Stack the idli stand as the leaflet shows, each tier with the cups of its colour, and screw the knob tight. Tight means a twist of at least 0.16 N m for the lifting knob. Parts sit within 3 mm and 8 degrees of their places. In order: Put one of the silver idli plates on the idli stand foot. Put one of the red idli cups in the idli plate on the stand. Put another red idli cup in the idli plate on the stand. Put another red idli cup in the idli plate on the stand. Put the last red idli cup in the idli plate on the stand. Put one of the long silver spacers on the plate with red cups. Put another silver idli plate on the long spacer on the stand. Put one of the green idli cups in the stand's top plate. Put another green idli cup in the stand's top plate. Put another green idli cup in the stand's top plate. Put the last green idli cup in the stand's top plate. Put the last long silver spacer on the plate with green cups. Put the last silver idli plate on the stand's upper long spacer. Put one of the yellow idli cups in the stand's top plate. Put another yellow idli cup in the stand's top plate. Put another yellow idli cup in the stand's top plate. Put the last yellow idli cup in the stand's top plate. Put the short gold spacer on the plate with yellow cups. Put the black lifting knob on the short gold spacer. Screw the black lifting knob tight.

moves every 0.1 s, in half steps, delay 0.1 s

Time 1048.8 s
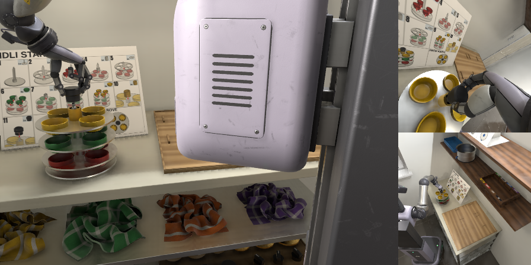C521 R425547444500600501571499570032t512518604i520562605m504561605r492536547e471465408

R500504498
R500510498
R500514498
R500516498
R502512498
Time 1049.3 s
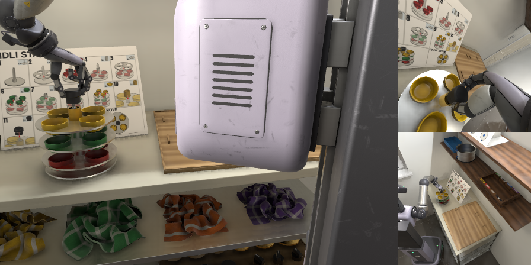C521 R425549444500600501572499570032t512518604i520562605m504561605r492536547e470466408

hold
hold
hold
hold
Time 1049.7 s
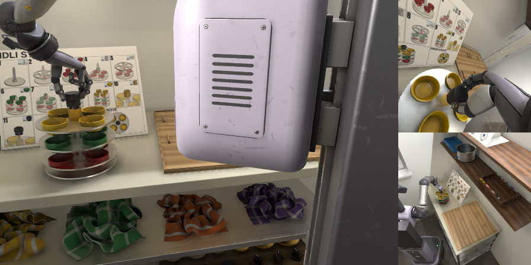C521 R425550444500600501572499570032t511517604i520562605m504561605r492536547e470467409

R500500498500530500500t503532488i498482495m501486495
R500500498500558502500t503533488i498481495m501485495e488536538
R500500498500582500500t504533487e487554561
R500500498500586500500e490558565
R502498498500566500500
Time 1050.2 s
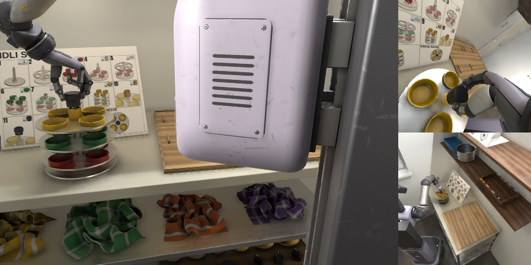C521 R425550444499600501586500551031t510518604i520562605m506561605r492536547e468471413

hold
hold
Rt507533487
hold
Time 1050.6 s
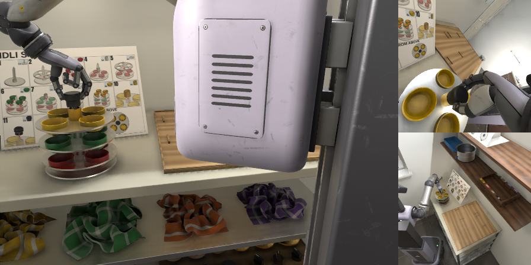C521 R425550444500600501597500525031t509518604i520561605m506561605r492536547e467476419

hold
Rt504518496i498490498m499492498
Rt499500500i500499500m500499500
R502496498t499499500i500501500m500501500
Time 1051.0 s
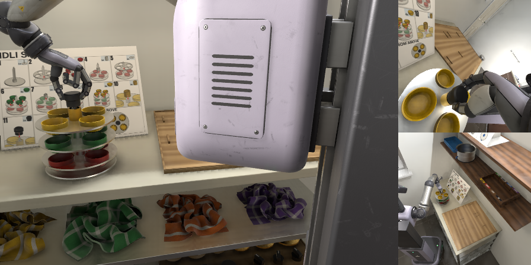C521 R425550444500600501597500525032t510517604i520562605m506561605r492536547e467476419

R500498498500492500500t499498500i500503500m501503500
R500498498500452500500t500498500i500504500m500504500
R500498498500406500500t501492499i500508500m500508500r500499502
R502496498500370500500t502491500i500508500m499509500r500499504
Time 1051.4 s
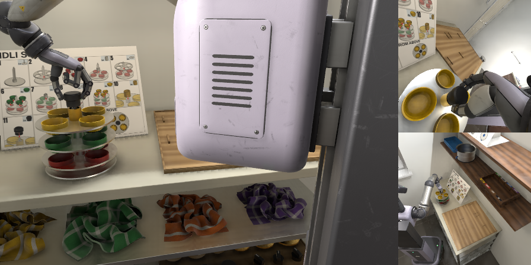C521 R425551444500600501595500530038t509514604i520564605m506564605r492536547e468475418

R503496496500352500500t502494500i500505500m499505500r500499505e561424490
R503496496502346500500t502498500r500499505
R501496496500344500500r500499504
R501496496500346500500t501500500
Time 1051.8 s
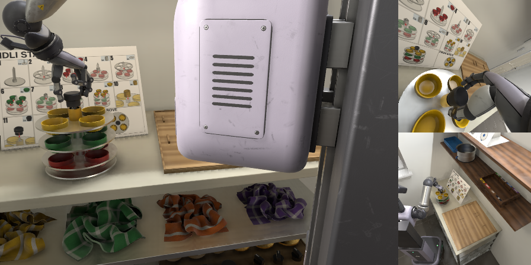C521 R425550444499600501548500588053t512506604i520572605m505572605r492534552e476464417

R501498496500346498500e593458542
R501498494500346500500r500500501
R501500494500350500500
R501500494500370500500
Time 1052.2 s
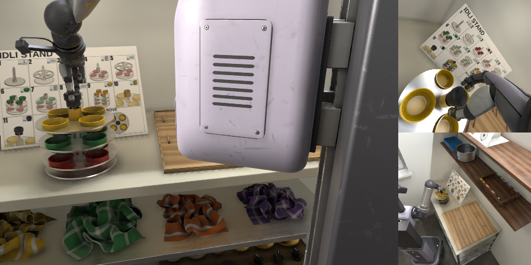C521 R425550445499600500465500594053t512506604i520572605m505572605r492534555e491457423

R501500496500392500500
R501498496500410500500e538504524
R501498496500422500500
R498496498502434502500
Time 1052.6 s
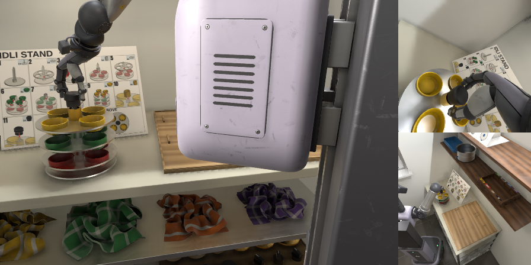C521 R425550444500600499414501552053t512506604i520572605m505572605r492534555e502458432

R498496500502446502500e549548568
R500498502502454502500
R502500500500460500500e560584586
R500498498500460500500
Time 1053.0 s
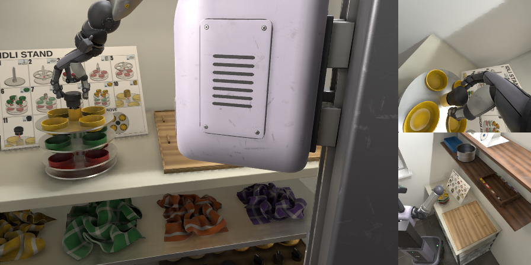C521 R425550444500600499402500521053t512506604i520572605m505572605r492534555e509463440

R501498496500460500500e545592567
R497500493500460500500e538600561
R497500493500464500500e537636565
R500500500e534634554
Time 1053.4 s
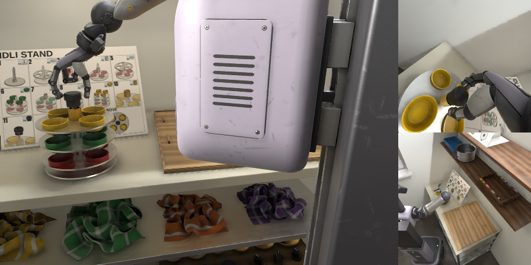C521 R425550444500600499400500499053t512506604i520572605m505572605r492534555e516477451

R505498507e526600534
R506496509502498500500e516548513
hold
hold
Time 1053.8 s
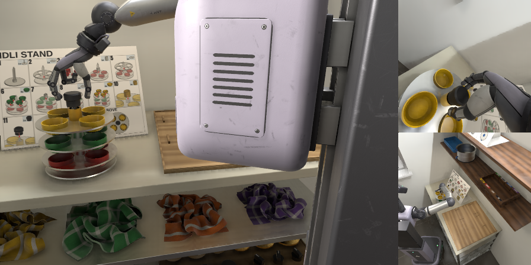C521 R425550444500600499401500489053t512506604i520572605m505572605r492534555e520494458

hold
hold
R498500500t500506500i500495500m500495500
R496500499t500513500i500488500m500488500
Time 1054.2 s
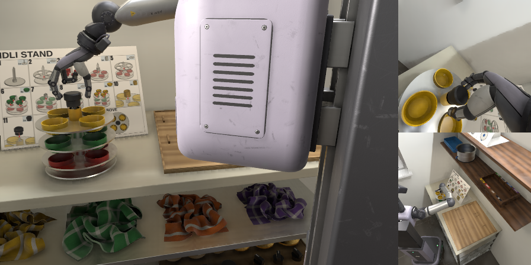C521 R425550444500600500401500488053t512506604i520571605m505571605r492534555e521494458

Rt500513500i500488500m500488500
Rt500511500i500488500m500488500
R500498498500508500500t500504499i499497499m500498499
R500500498500520500500t502518496i498492498m500493497r500500498
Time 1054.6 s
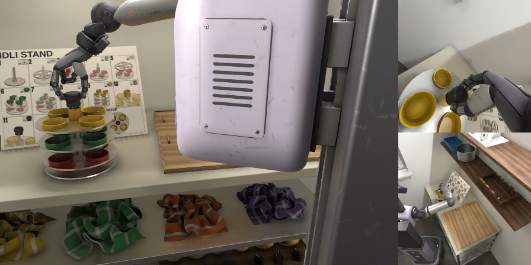C521 R424550444500600500401500489034t512515605i521561606m505561606r492534555e520494458

R503500496500550500500t503531490i498486496m500487495
R500500498500580500500t504534488i498483495m499484494r500500497
R501498496500606500500t504534487i498480494m499482493
R498498498502628500500r500500498
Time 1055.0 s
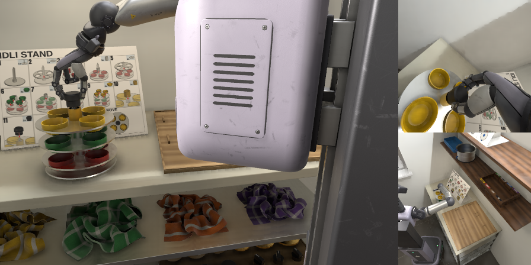C521 R425550444501600500401501517032t512517604i521561605m505562605r492534553e520492457

R498498498502642500500r500500498e413440467
R498498498502650502500r500500498
R498498498502652502500
R498498500502652502500t505534487r500500498
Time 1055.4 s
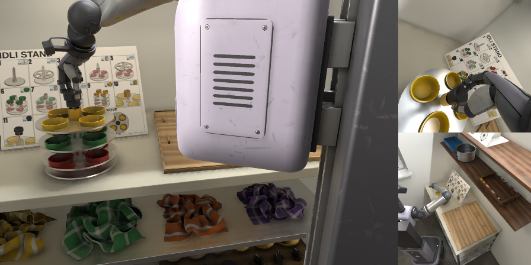C521 R425550444501600499441501581031t512517604i522561605m505561605r492534550e508483453

R498498500502652500500
R498498498502652500500
R498500498500652500500i496483495m500484494r500501499
R498500498500650500500
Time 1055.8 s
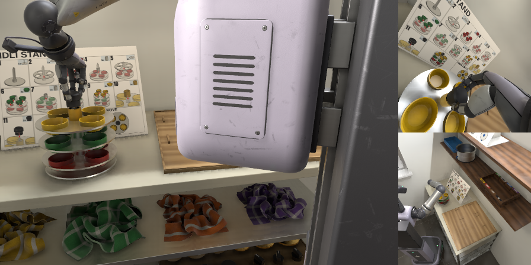C521 R425550444500600500521500598031t511516604i522559605m505560605r492534549e489479443

R500500498500650500500
R500500498500652500500t508535487r500501499e435536460
R500500498500630500500e448528465
R498498498500588500500
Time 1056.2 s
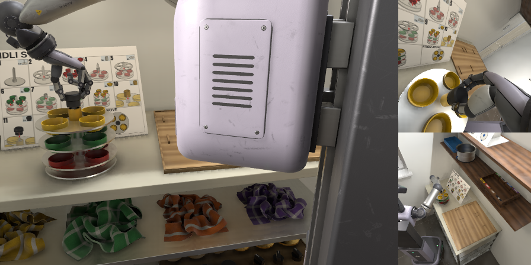C521 R425551444500600500586500550031t511516604i521560605m505560605r492535548e476483436

hold
hold
hold
hold
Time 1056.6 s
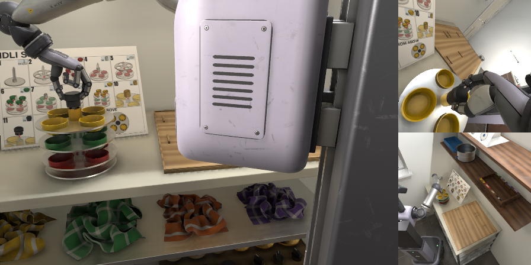C521 R425550444500600501597499525031t511517604i521560605m505561605r492535547e472486433

Rt506529491i497485496m500487496r500501500
R500496500t502512498i499494499m500495499
Rt500499500i500501500m500501500r500499500
R500498500498492502500t500498500i500502500m500502500r500499500
R498498500500454502500t500497500i500503500m500503500
R500498500500410500500t500497500i500504500m500503500
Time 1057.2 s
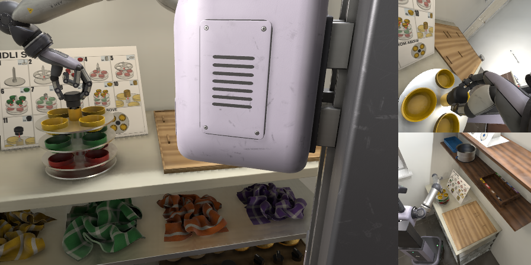C521 R425550444500600500597500525036t511514605i522562606m504563606r492535547e472485433

R500498498500376500500t501490500i499510500m501511500r500499503
R503496496500360500500t501492500i499508500m501510500r500499505
R501496494500354500500t501495500m501504500
R501496494500354500500t501499500r500500505
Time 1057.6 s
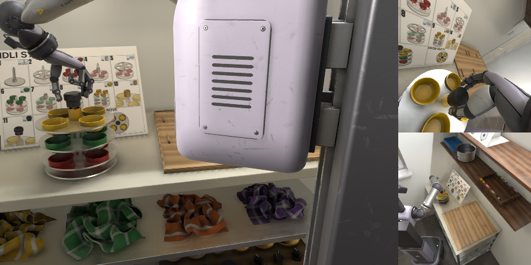C521 R424550445500600500568500573053t512507605i521571606m505572606r492534550e478480435

R501498494500354500500t501501500
R501498496500354500500
R501498496500354500500
R501498496502354500500
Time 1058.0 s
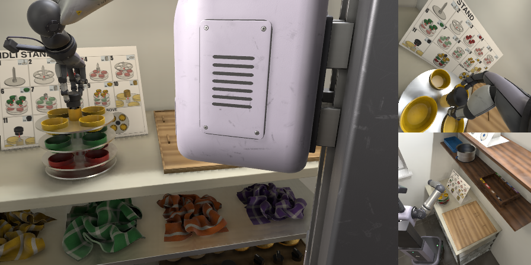C521 R424550444500600499493501600054t513506605i520572606m505572606r492534555e492475443

R501498494502354502500i499500500
R501498494502354502500
R501498496500362502500
R500498498502374502500
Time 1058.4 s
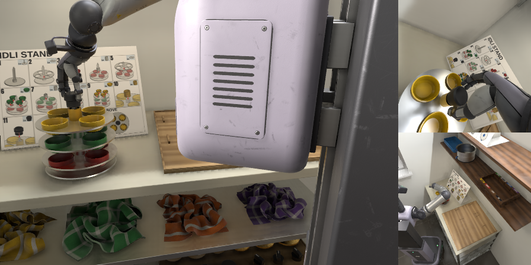C521 R425550444501600499423501563053t513506605i520572606m505572606r492534555e510481452

R498496500502398502500
R496498499502434502500
hold
hold
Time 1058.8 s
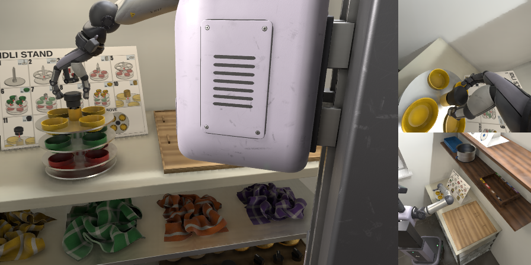C521 R425550444500600500400500508053t513506605i520572606m505572606r492534555e519488456

hold
hold
R502500498t500503500i500498500m500496500
Rt500511500i500489500m500488500
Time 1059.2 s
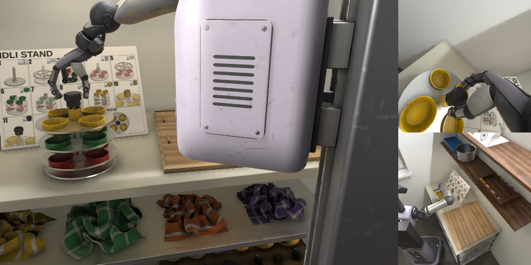C521 R424550444500600500400500503053t513506605i520572606m505572606r492534555e519488456

Rt500511500m500488500
R500500498500502500500t500511500i500489500m500487500
R500500498500508500500t500498500i500487500m500495500
R500500498500520500500t500506499i500496499m500495498
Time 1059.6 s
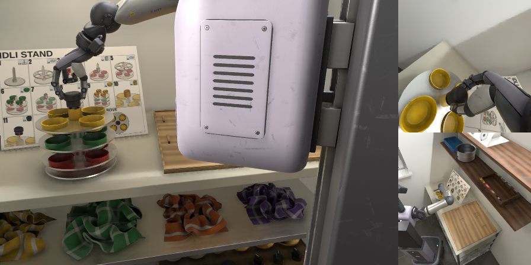C521 R424550444500600500400500503035t513514605i520561606m506561607r492534555e519488456

R503502496500548498500t502521495i499492497m499490495r500500498e491488496
R503502496500578498500t504535489i498487495m499485493
R503500496500606500500t505535487i498484495m499483493r500500498e453464482
R500500498500624500500t505535487i498481494m499480492r500500498
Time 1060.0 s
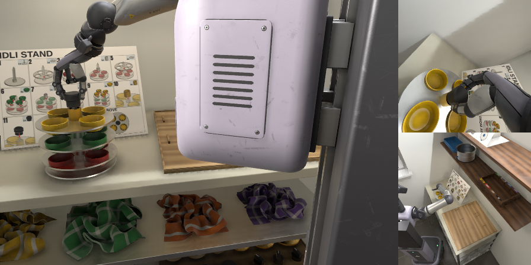C521 R424551444501600500405501530032t512516604i520561605m505561605r492534553e518486455

R498498498502636502500r500500498
R498498498502642500500r500500498
R498498498502644500500r500500498
R499500496502644500500
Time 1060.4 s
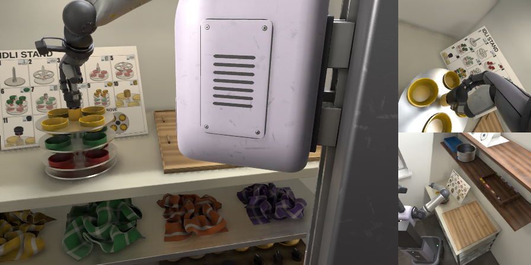C521 R425551444500600499450501587032t513516605i520560605m504559605r492534551e505478450

R499500496502642500500m501482493r500500498
R499500496502642500500
R499500496502642498500
R497500495500644498500i497482495r500501498
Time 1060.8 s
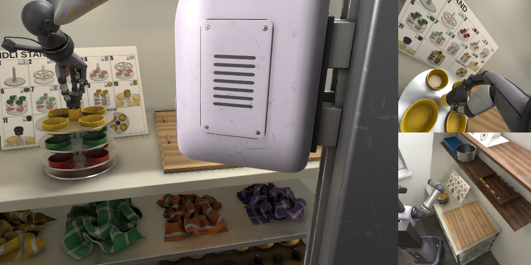C521 R425551444499600499527501596032t512516605i521560605m506559605r492534549e487475440

R496500497500644498500
R496500497500644500500
R496500497500620500500
R496500497500576500500
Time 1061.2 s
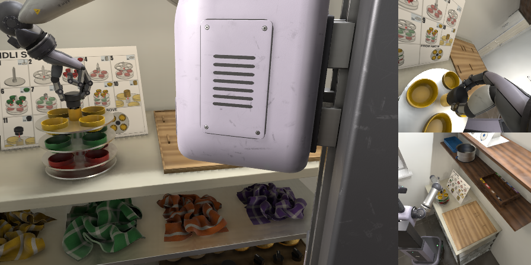C521 R425551444500600500587500548032t511516605i520560605m506560606r492535547e475482434

R496500497500536500500
hold
hold
hold
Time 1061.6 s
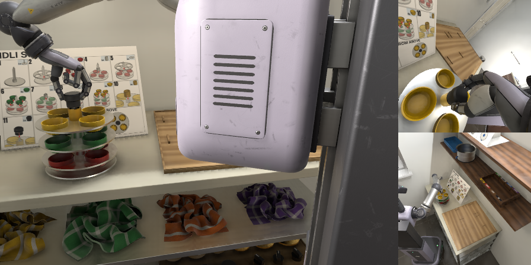C521 R425551444500600500596500526032t512516605i520560605m506560606r492535547e472485433

R498498500t505527492i498486496m499486495r500501500
Rt501510498i499495499m500495498
R498496500t500499500i500501500m500501500r500499500
R498496500500492500500t500498500i500502500m500502500r500499500
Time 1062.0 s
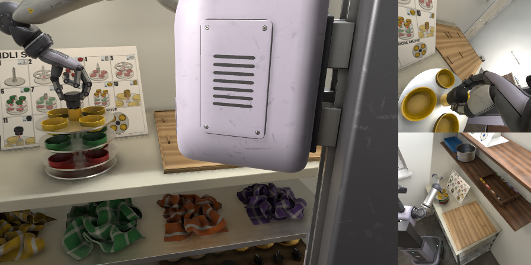C521 R425551444500600500596500526034t512515604i520561605m505561606r492536547e472485433

R498498498500456502500t500497500i500503500m500503500
R498498498500412502500t500496500i500503500m500503500
R500498498500376502500t500490499i500510499m500511499r500499504
R500496498500360500500t501493500i500509500m500511499
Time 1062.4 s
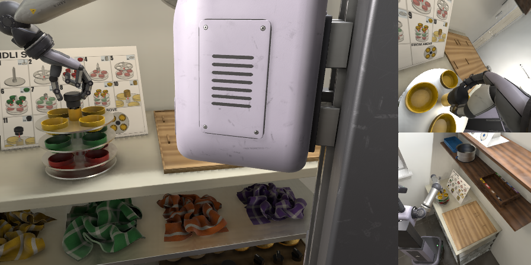C521 R424551444500600500586500551042t512511605i520565606m505566606r492535547e474483433

R503496496502354500500t501496500i500505500m500506499r500499505
R501498496502354500500t501500500m500501500r500500505
R501498496500354500500t500501500m500498500
R501498494500354500500e605500563
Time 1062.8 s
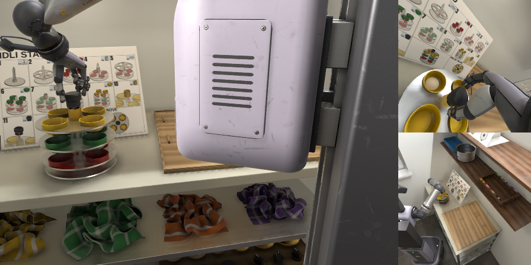C521 R424550445500600500522500597055t513506604i520572605m505574605r492534554e484476438

R501498494500354500500r500500501
R503498495502354500500
R501498496502354500500
R501498496502356500500
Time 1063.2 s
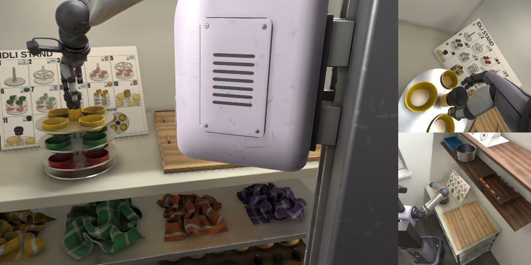C521 R424550444500600499444501583054t513506604i520572605m505572605r492534555e501477448

R500498498500364502500e592564540
R500498498500374502500
R498496500501398504500
R498496500501434504500
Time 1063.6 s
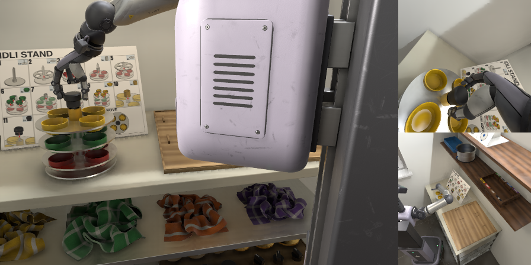C521 R425551444501600499403501523054t513506604i520572605m505572605r492534555e517486455

hold
hold
hold
hold
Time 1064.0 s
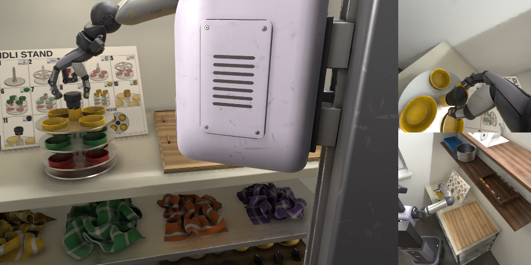C521 R424550444499600500400499502054t513506604i520572605m505572605r492534555e520490457

R500500498t500504500i500497500m500497500
R500502498500500498500t500512500i500488500m500488500
Rt500512500m500488500
Rt500511500i500488500m500488500
R500500498500508500500t500499500i500494500m500496500
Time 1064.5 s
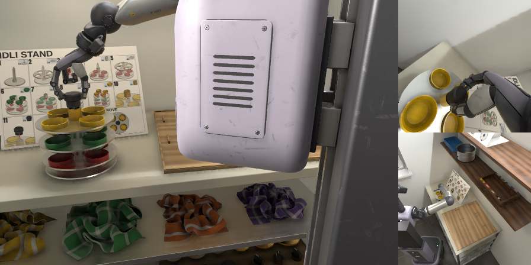C521 R424551444500600500400500502036t513515605i520563606m505563605r492534555e519490457

R500500498500520500500t501512498i499494499m500495498r500500499
R503500496500548500500t502526492i498489496m500490495r500500497e491488496
R503500496500578500500t504535487i497484495m499485494
R500500498502606500500r500500498e453462482
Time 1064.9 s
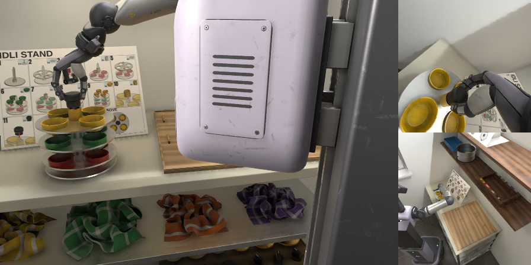C521 R424551444500600499401500512033t512516604i521561606m505561605r492534554e519488456

R498498498502624500500t505533487i497480494m499482493r500500498
R498498500502636500500r500500498
R498498500502640502500r500500498
R498498500502642502500
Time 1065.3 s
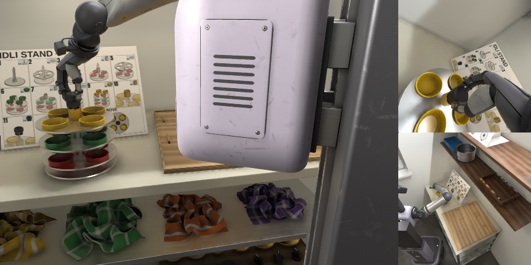C521 R425551444501600500427501568031t513518604i520562605m504561605r492534551e509481452

R500498498502644502500t503534487m501484494r500500498
R500498498502644500500
R500498498500644500500
R498500498500642500500i498482495r500501499
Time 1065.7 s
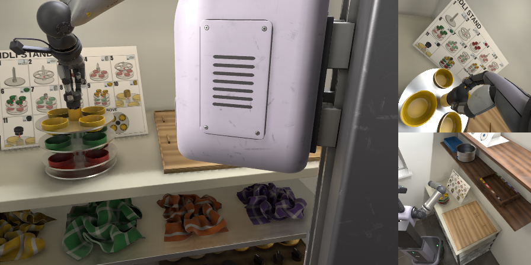C521 R425551444500600500497500600032t512517604i520561605m505560605r492534549e491476443

R500500498500642500500
R500498498500642500500
R500500498500644500500r500501499
R500498498500620500500
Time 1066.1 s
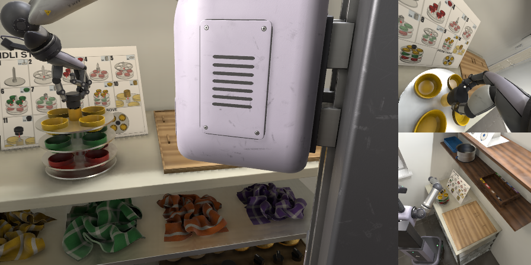C521 R425551444500600500569500573031t511517604i522560605m505561605r492535548e478480435

R500498498500578500500
hold
Rt507534487i496482495m500483494
hold
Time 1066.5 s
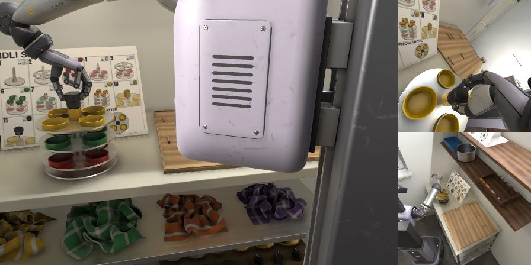C521 R425551444500600500596500528031t510517604i522560605m505561605r492536547e473486433

hold
hold
Re493482482
R500500498e489470467
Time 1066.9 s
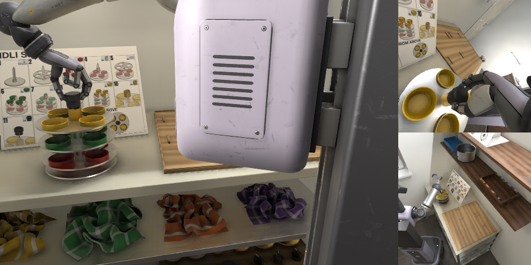C521 R425551444500600500596500527032t512517604i521561605m505561605r492536547e472486433

Re482460451
Re480462447
Re478466440
Re476472438
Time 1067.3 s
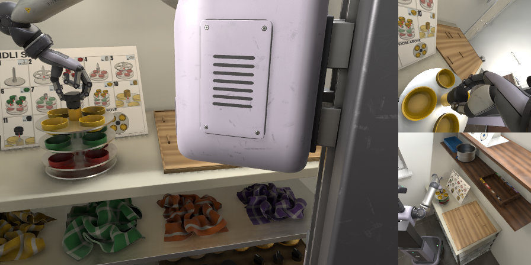C521 R425551444500600500596500527032t512517604i521561605m505561605r492536547e470480427

Re476478438
Rt506535486i496481494e475482433
Re473490433
Rt505528491i497484496m499486496e473496433
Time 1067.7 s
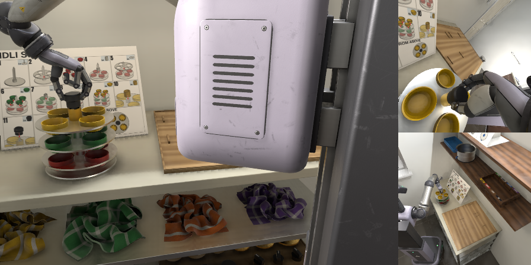C521 R425551444500600500596500527032t512517604i521561605m505561605r492536547e467476417

R498498500t501511498i500494499m500495499
Rt499499500i501500500m501501500
R500498500t499498500i501502500m501502500
R500498500500494500500t499497500i500503500m501503500
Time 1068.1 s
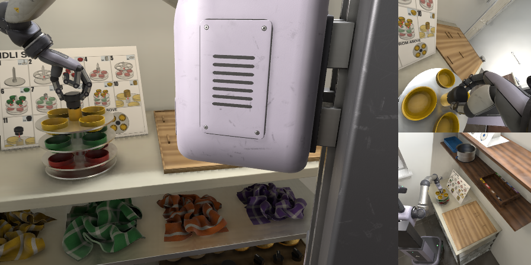C521 R425551444500600500596500527034t513516604i521562606m505562605r492536547e464476409

R500498500500458500500t500496500i500504500m500503500e518476510
R500498498500414500500t500490500i499510500m500511500r500499503
R501496496500378500500t500492500i499507500r500499504
R501496494500360500500t500496500m500505500r500499505
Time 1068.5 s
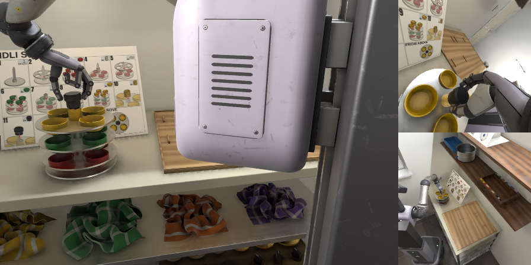C521 R424551445500600500590500543045t512510605i521568606m505567606r492535548e466473410

R501496494502352500500r500499505
R501498496500352500500r500499504
R501498496500352500500e575436503
R501498496500352500500
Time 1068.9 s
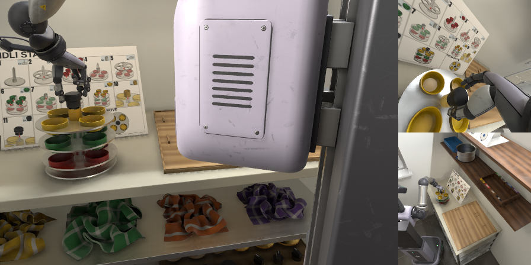C521 R424551445500600500532500595054t512506605i520572606m505573606r492534554e475461408

R501498494500352500500
R501498494500352500500e572470538
R501498494498352500500
R501500494498352500500
